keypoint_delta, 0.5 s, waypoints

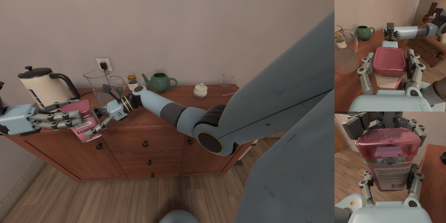R -292 302 267, -82 21 -53, -54 0 84, 72. L -282 228 274, 83 18 53, 55 -5 -84, 80. Camera 1221, 0 66 76, 100 0 0

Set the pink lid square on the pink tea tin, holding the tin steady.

R500500500495499509506498492 L500504499494502509505501492
